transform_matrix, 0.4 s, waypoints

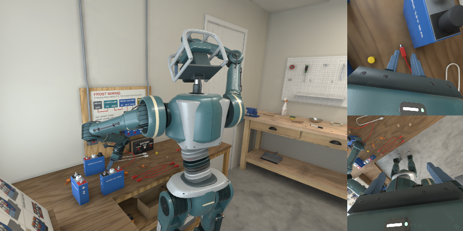R 337 -103 639, 0 0 -100, 0 -100 0, 110. L 468 361 48, 13 45 -88, 96 -29 0, 31. Base. Camera -692 454 654, 88 -42 -22, -42 -91 3
right matrix: 1.000 0.000 0.000 0.337 0.000 -1.000 0.001 -0.103 0.000 -0.001 -1.000 0.639; gripper: 0.110
left matrix: 0.252 0.959 0.134 0.468 0.847 -0.285 0.448 0.361 0.468 0.001 -0.884 0.048; gripper: 0.031
base: 0.000 0.000 0.000

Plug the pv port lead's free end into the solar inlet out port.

right matrix: 1.000 0.000 0.000 0.337 0.000 -1.000 0.001 -0.103 0.000 -0.001 -1.000 0.638
left matrix: -0.095 0.994 -0.051 0.467 0.879 0.107 0.465 0.368 0.468 0.000 -0.884 0.031
